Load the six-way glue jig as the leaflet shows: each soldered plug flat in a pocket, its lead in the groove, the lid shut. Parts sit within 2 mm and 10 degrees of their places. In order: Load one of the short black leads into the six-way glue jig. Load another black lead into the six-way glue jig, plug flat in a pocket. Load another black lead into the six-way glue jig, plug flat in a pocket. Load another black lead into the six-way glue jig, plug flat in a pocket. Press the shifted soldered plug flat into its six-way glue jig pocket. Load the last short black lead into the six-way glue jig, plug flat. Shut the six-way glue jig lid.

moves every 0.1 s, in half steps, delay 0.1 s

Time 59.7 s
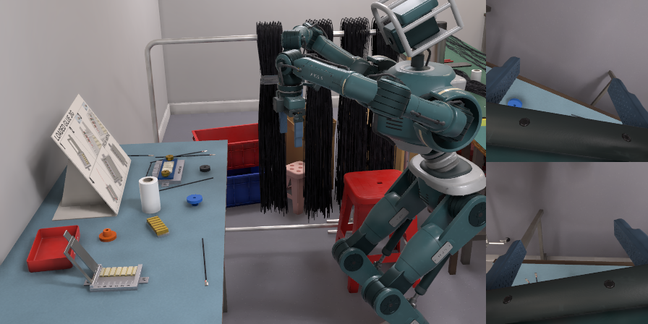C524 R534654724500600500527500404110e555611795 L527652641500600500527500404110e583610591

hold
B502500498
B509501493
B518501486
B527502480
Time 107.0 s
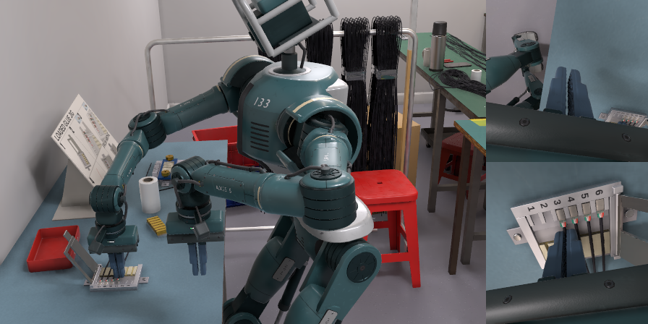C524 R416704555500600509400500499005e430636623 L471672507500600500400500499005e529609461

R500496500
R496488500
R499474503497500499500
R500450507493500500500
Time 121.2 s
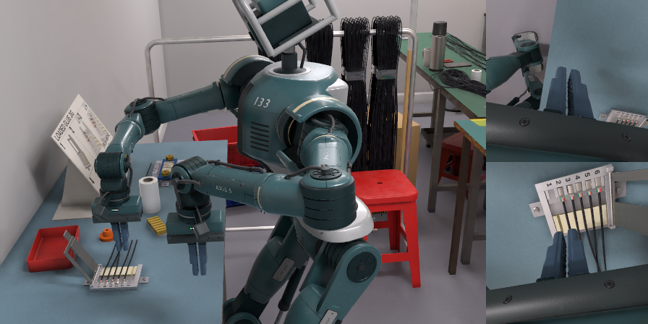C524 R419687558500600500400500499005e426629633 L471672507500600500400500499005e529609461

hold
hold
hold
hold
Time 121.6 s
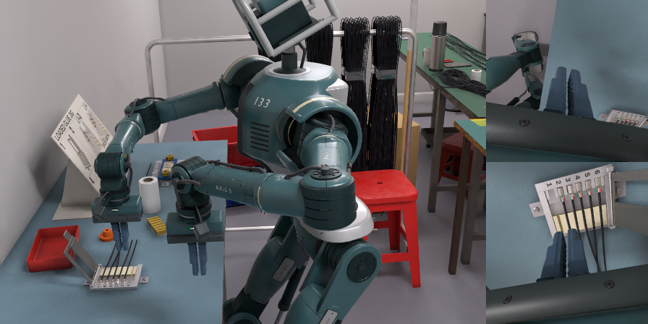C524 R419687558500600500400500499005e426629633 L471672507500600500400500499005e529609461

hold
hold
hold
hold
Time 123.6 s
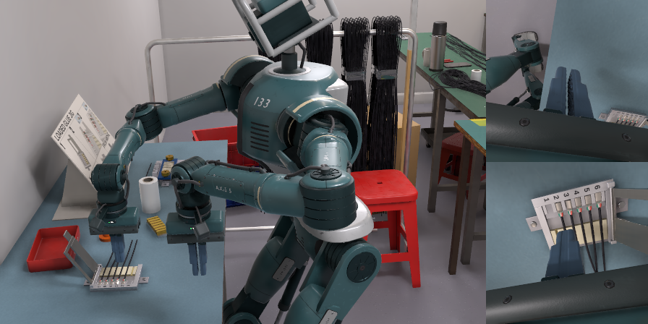C524 R417696552500600501400500499000e429633625 L471672507500600500400500499005e529609461

R490542473
R497528483
R500516496
R502510499
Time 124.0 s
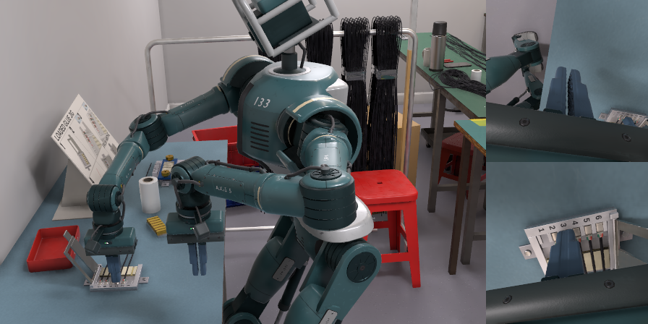C524 R416703547500600501400500499000e431636620 L471672507500600500400500499005e529609461

R500506500
hold
R501502502
R502486511
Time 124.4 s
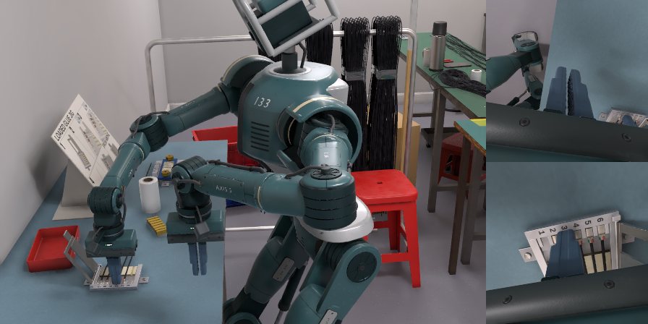C524 R416704547500600500400500499000e431636620 L471672507500600500400500499005e529609461

R501466521
R499446532
R498438539
R498442539
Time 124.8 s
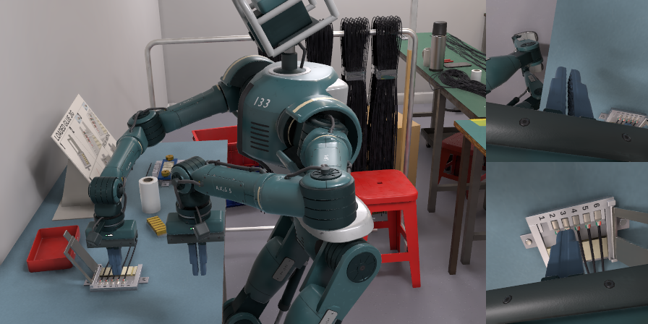C524 R416696552500600500400500499000e428632628 L471672507500600500400500499005e529609461

R499452532
R500472519
R500490507
hold
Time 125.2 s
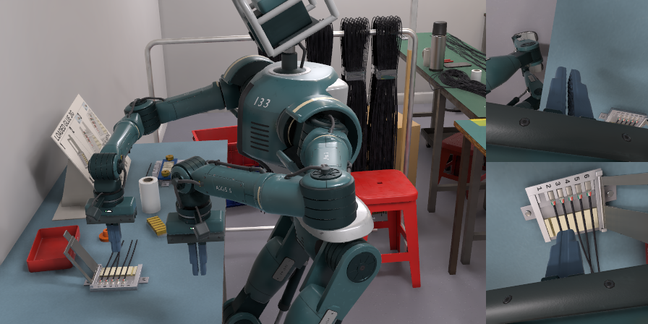C524 R416687558500600500400500499000e426629632 L471672507500600500400500499005e529609461

hold
R495502527500500500515
R491502557
R484502591500502500500
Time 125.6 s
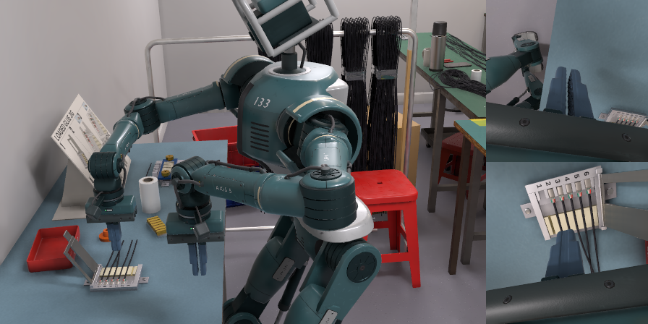C524 R415687562500600500400500499005e425629638 L471672507500600500400500499005e529609461

R481502609
R476502616502504499500
R475502618
R471502615
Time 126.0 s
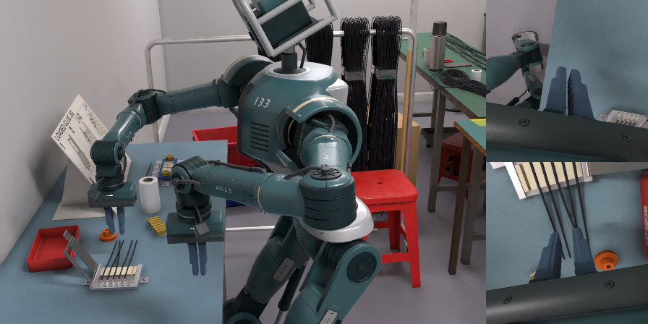C524 R410688585500600500400500501015e426628661 L471672507500600500400500499005e529609461

R469500616
R470500613
R471502615500502500500
R477504618
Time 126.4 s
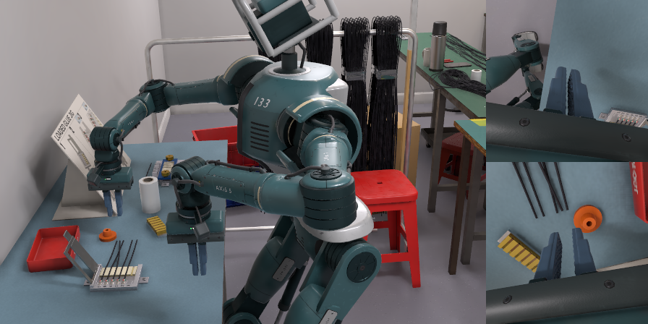C524 R404688609500600500400500502015e433626681 L471672507500600500400500499005e529609461

R486504620
R496504618
R503506618502498499500
R510508617
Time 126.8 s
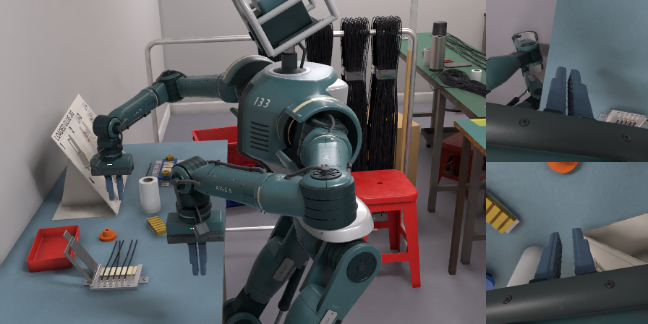C524 R401689635500600500400500502015e445624699 L471672507500600500400500499005e529609461

R515508618
R516508620500500500500
R518508619
R517508617
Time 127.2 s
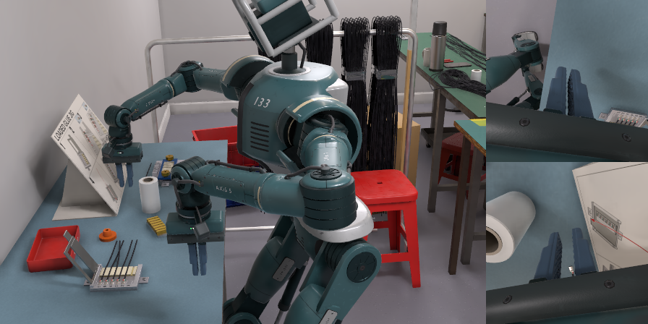C524 R404691661500600500400500501015e460620712 L471672507500600500400500499005e529609461

R517510614500498500500
R515518606
R514528590
R509540556
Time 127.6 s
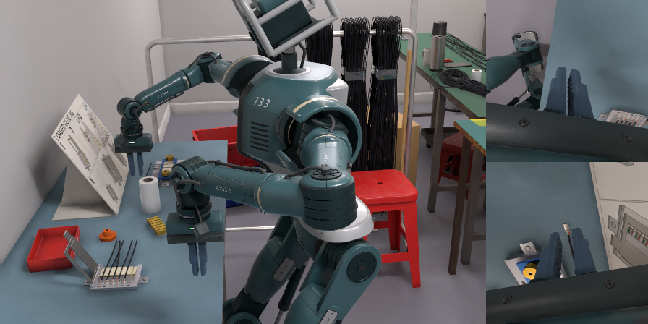C524 R408694684500600500400500500015e472617719 L471672507500600500400500499005e529609461

R504548521
R499534503
hold
hold
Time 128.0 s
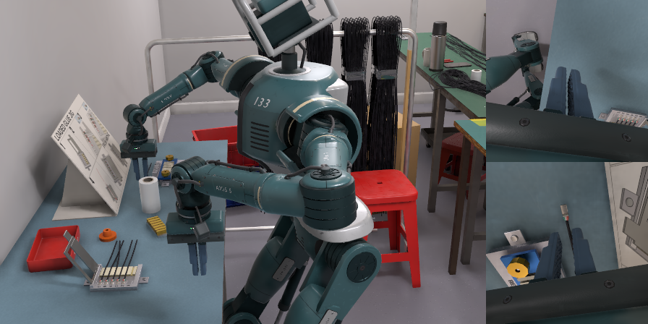C524 R408701689500600500400500500015e471617718 L471672507500600500400500499005e529609461

hold
R500516500500502500500
R498530501500506500500
R498530501
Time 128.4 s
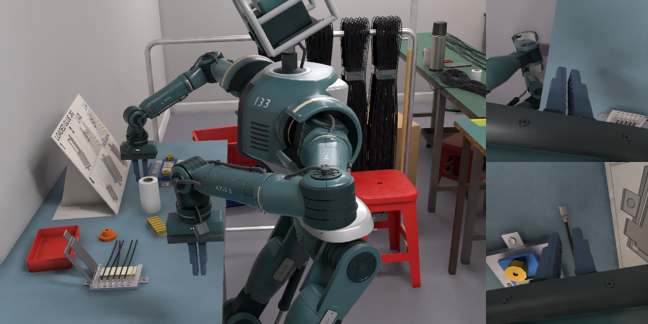C524 R408704689500600500400500502015e470618718 L471672507500600500400500499005e529609461

R498520501
R500512500
hold
R500502500500500500485
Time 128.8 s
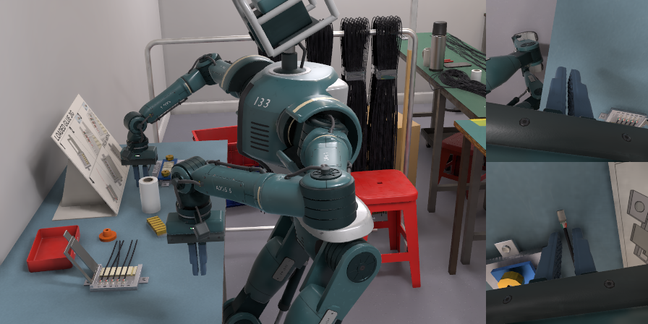C524 R408707689500600500400500503015e469619717 L471672507500600500400500499005e529609461

hold
hold
hold
hold
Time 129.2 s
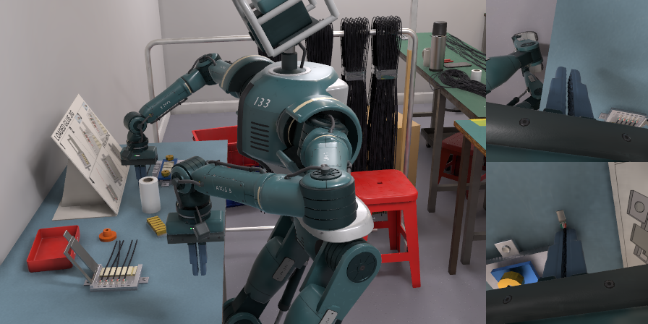C524 R408707689500600500400500503002e469619717 L471672507500600500400500499005e529609461

hold
R500474500
R500444500
R500420500
R499412498
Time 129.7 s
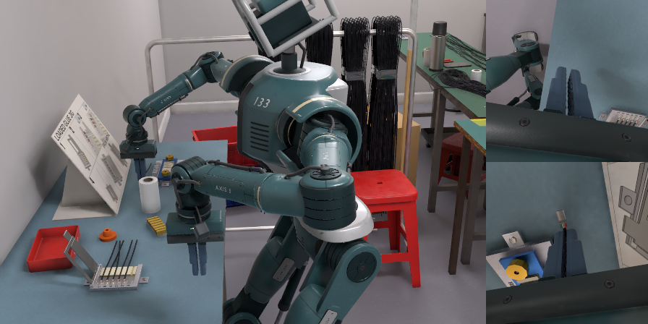C524 R408697689500600500400500503002e473616719 L471672507500600500400500499005e529609461

R499410498
R500412488502498499500
R500426455502494499500
R498442418502488499500
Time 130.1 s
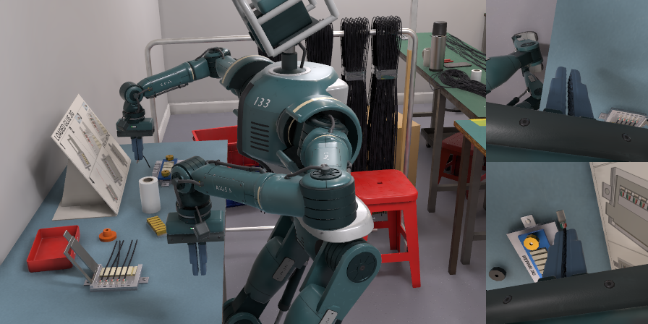C524 R408679685500600500400500501002e474615720 L471672507500600500400500499005e529609461

R496460392500484500500
R495470380500484500500e433508469 Le501500502
R498476376500482500500e423504461
R498476376500482500500
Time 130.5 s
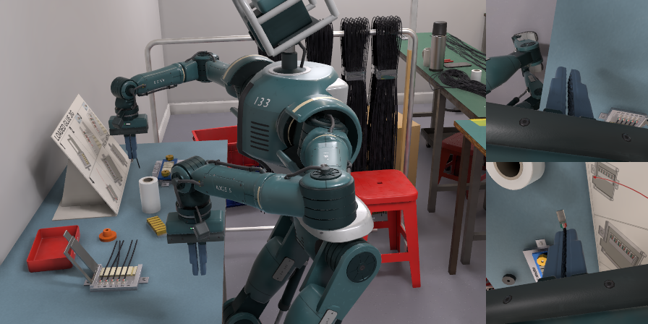C524 R407671661500600501401500489002e461616713 L471672507500600500400500499005e529609461

R498478376500482500500
R498476376500484500500
R501480377500488500500
R504484375500492500500
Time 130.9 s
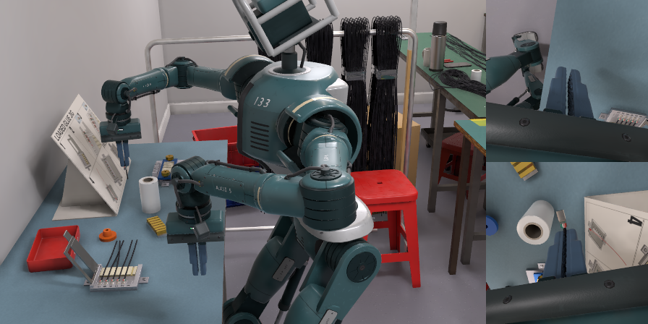C524 R407666634500600502403500477002e444618699 L471672507500600500400500499005e529609461

R509490376501500502500
R515494377503508501500e438498405
R522500377502514499500e445498398
R527506377500518500500e454498392
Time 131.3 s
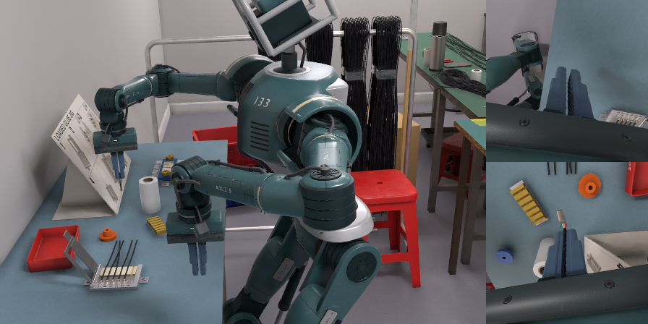C524 R411665607500600504402501482002e430618678 L471672507500600500400500499005e529609461

R528508379501516502500e463504393
R527504377501514502500e472504388
R527504377500512500500
R527504377500510500500
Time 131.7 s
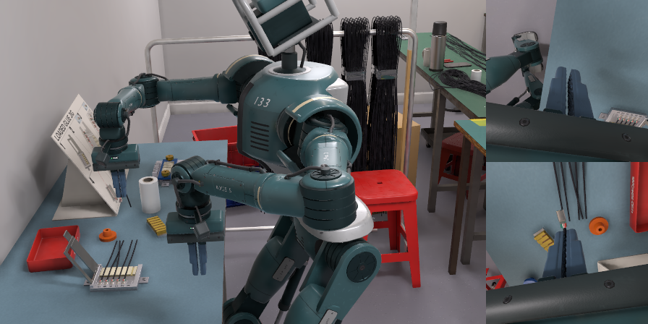C524 R417666581500600505400501493002e424619653 L471672507500600500400500499005e529609461

R525504378500508500500
R524510384501508502500
R517536411
R510564441500504500500
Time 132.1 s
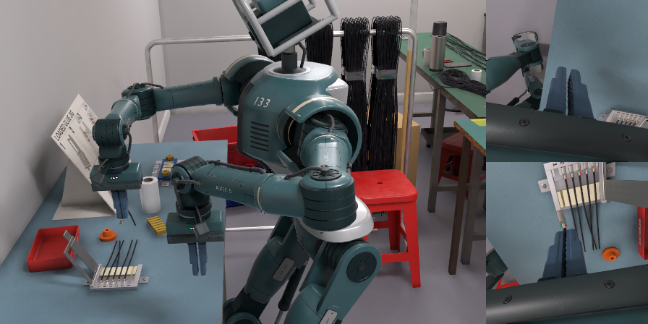C524 R422670557500600507400500498002e425620629 L471672507500600500400500499005e529609461

R505582473500502500500
R501590494
R499592506501500502500
R499590506503500501500
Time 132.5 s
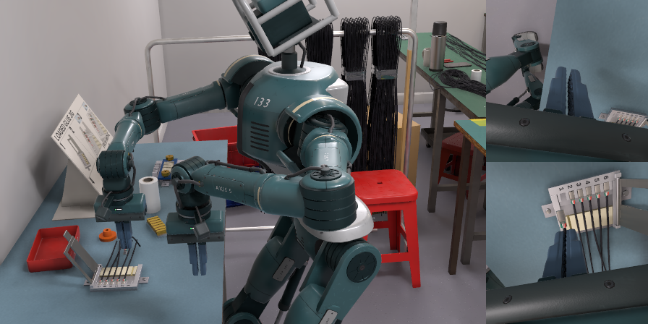C524 R423688554500600507400500499002e428629625 L471672507500600500400500499005e529609461

R499582503
R499570503
R499540503
R500514500500500500500
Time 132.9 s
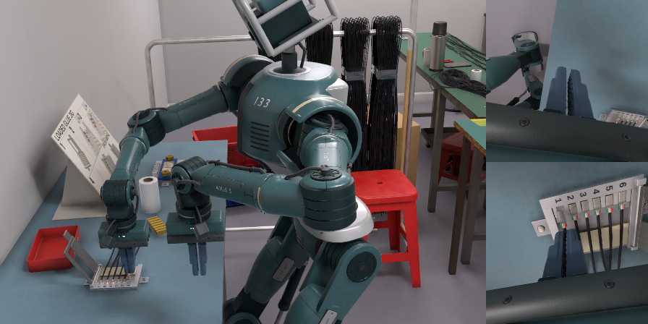C524 R423702555500600508400500499002e429635624 L471672507500600500400500499005e529609461

hold
hold
hold
hold
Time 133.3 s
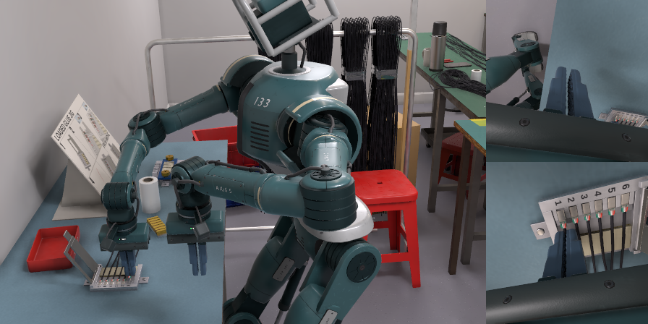C524 R423703555500600508400500499002e430635624 L471672507500600500400500499005e529609461

R499500503
hold
R501504502
R500508500
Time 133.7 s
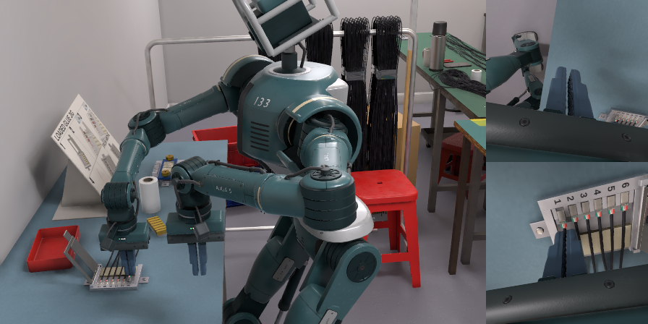C524 R423703555500600508400500499002e429635624 L471672507500600500400500499005e529609461

R500508500
R500506500
R500504500
hold
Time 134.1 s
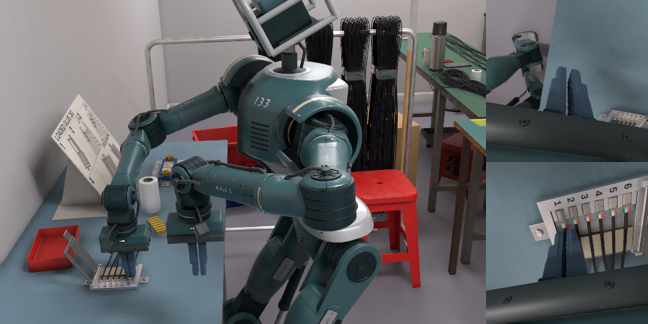C524 R423704555500600509400500499002e430636624 L471672507500600500400500499005e529609461

hold
R500500500500500500510
R500500500500500500506
hold
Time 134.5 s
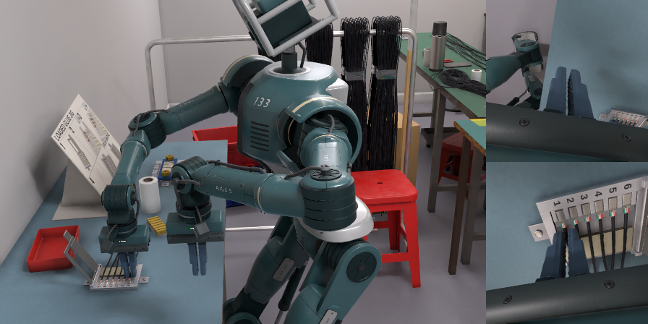C524 R423704555500600509400500499012e430636624 L471672507500600500400500499005e529609461

R501490502
R501474502
R500452507496500500500
R499436513490500499500
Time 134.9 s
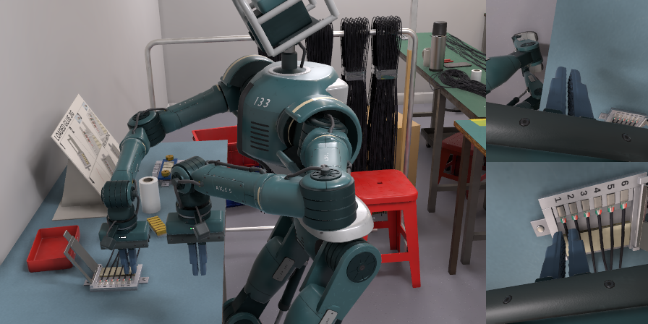C524 R423699556500600507400500499006e428634626 L471672507500600500400500499005e529609461

R500434514488500500500
R499444513490500499500
R500468507
hold
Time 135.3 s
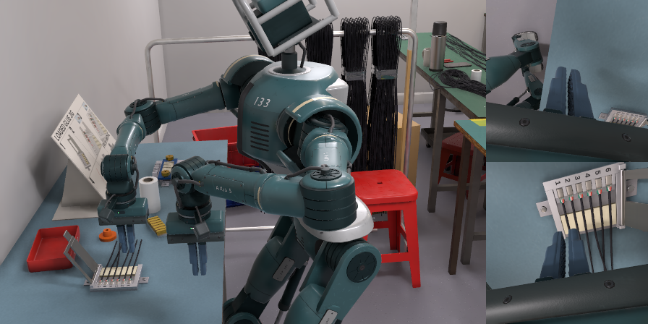C524 R422687558500600500400500499006e426629633 L471672507500600500400500499005e529609461

hold
hold
R484492501500478500536
R463484502500454500500
R446476504500438500500
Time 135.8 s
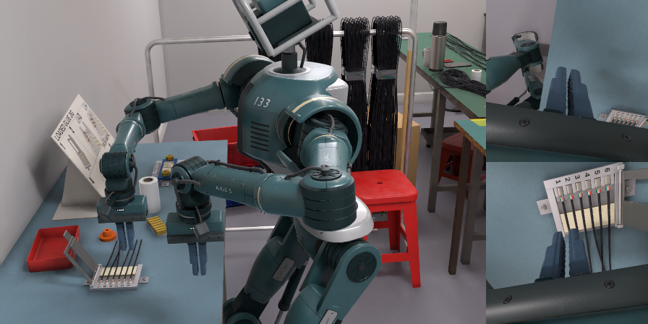C524 R420686558500600500401500488016e426627633 L471672507500600500400500499005e529609461

R439474505500430500500
R437472504498424501500
R438472503499422503500
R437470504501422502500
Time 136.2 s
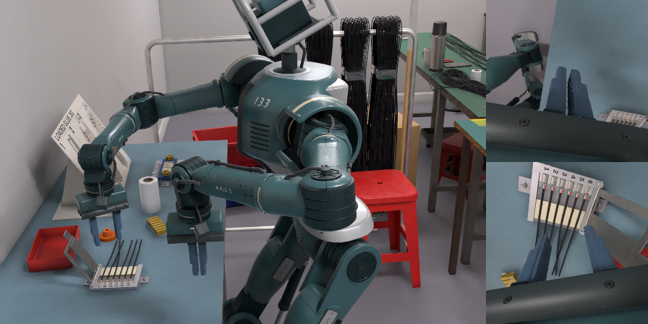C524 R407681559500600500420500440042e425623632 L471672507500600500400500499005e529609461

R437472504501422502500
R437472504500422500500
R437474504500424500500
R443488503500428500500
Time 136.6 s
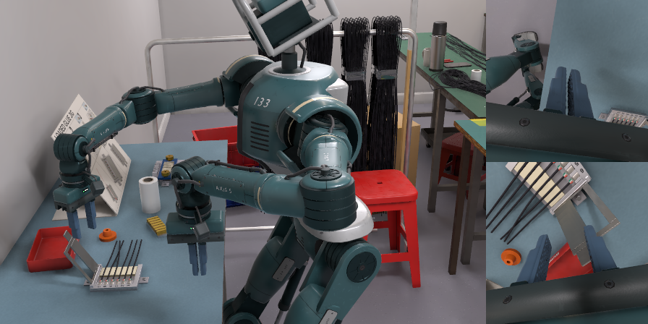C524 R394674560500600500465500406042e426619627 L471672507500600500400500499005e529609461

R450506503500438500500
R471526502501462502500
R489536502501486502479
R500526500
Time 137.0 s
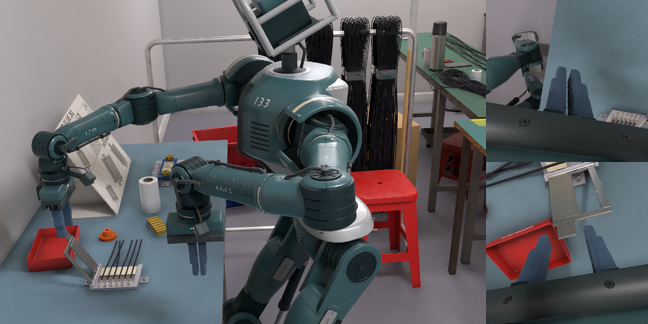C524 R385677561500600500501500400042e427620623 L471672507500600500400500499005e529609461

hold
hold
R500500500498500501496
hold
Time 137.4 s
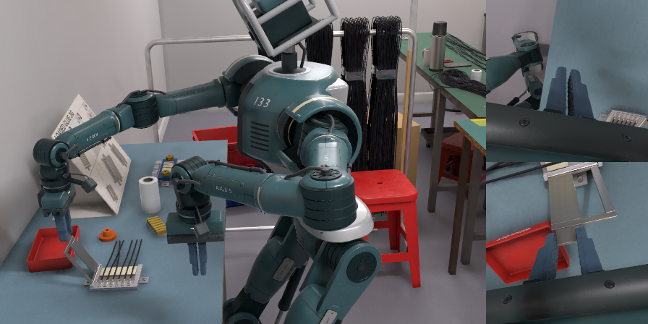C524 R385679561500600500501500400024e427621623 L471672507500600500400500499005e529609461

R500500500500500500500
hold
hold
R522490501
R548482501
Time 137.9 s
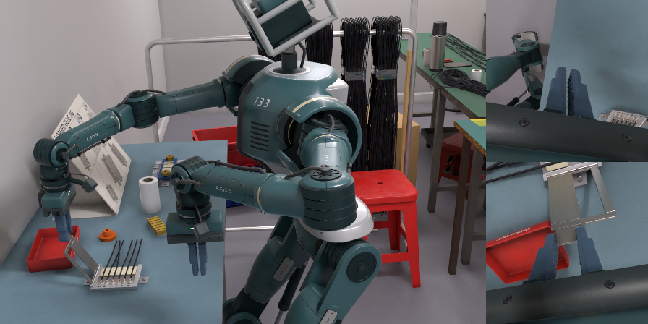C524 R386679561500600500501500400024e427620625 L471672507500600500400500499005e529609461

R567480501
R574486501499500498507
R575496500
R575506500501500497505
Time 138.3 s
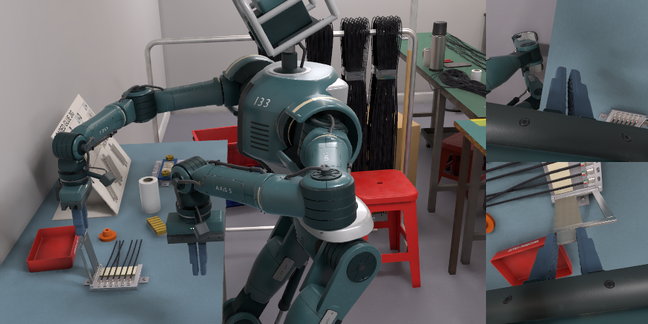C524 R400675561498600500501500400024e425619633 L471672507500600500400500499005e529609461

R574516501
R571524500
R568534500499500498507
R564542500499500498505
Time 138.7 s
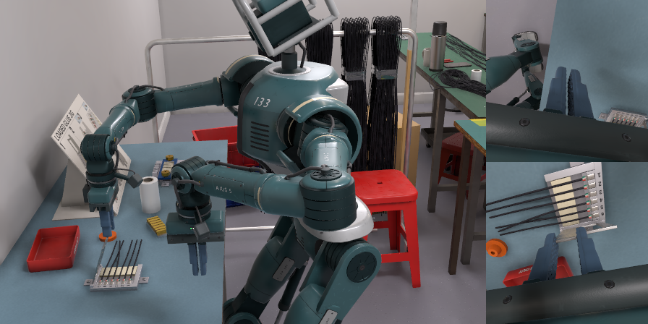C524 R415679561499600500501500400024e424622636 L471672507500600500400500499005e529609461

R557550500
R551556499501500497507
R542562499501500497506
R535566499
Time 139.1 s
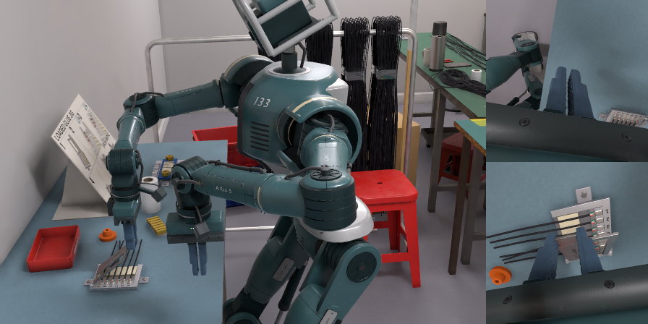C524 R426690561499600500501500400024e425629636 L471672507500600500400500499005e529609461

R525560498
R516552499
R511542498
R506532499
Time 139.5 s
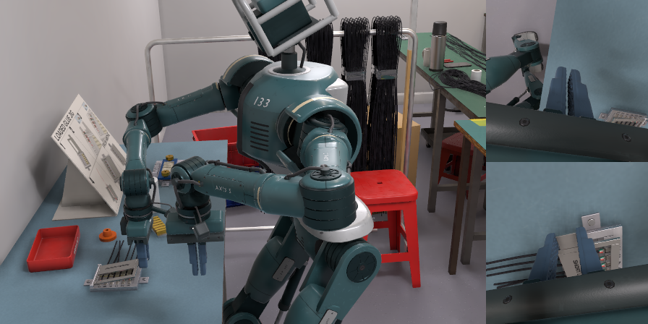C524 R431702561499600500501500400024e427634635 L471672507500600500400500499005e529609461

R506518499
hold
hold
R504506500499500498512
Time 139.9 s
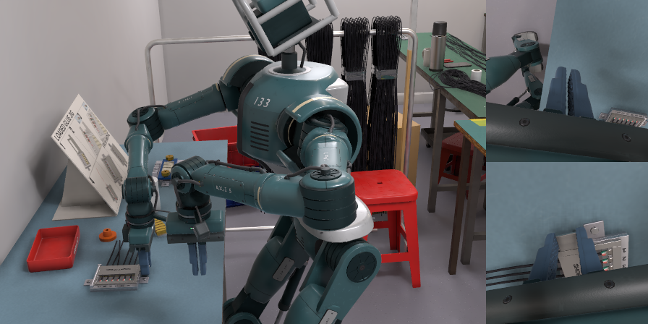C524 R431705561499600500501500400024e427635635 L471672507500600500400500499005e529609461

hold
hold
hold
R497484499
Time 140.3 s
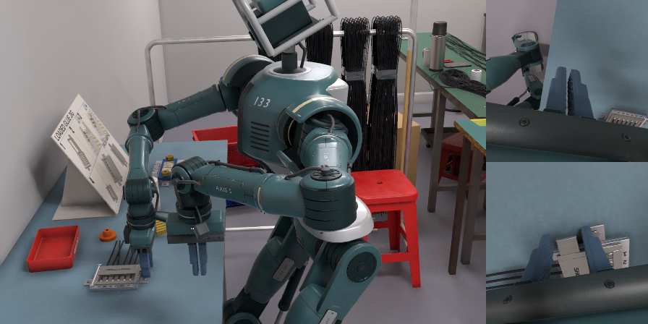C524 R432706561499600500501500400036e427636635 L471672507500600500400500499005e529609461

R496460498
R491436494
R485418491
R475406487
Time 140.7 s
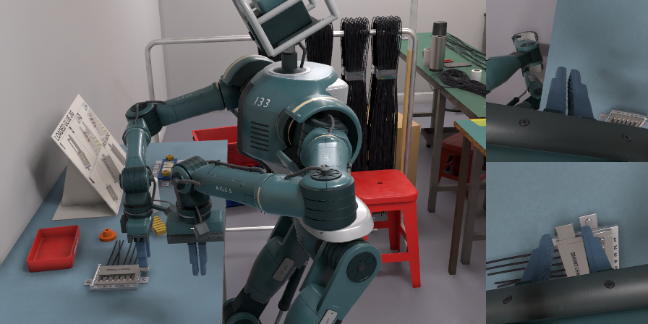C524 R430693560499600500501500400036e426630635 L471672507500600500400500499005e529609461

R472400485
R474406485
R480420487
R485446491
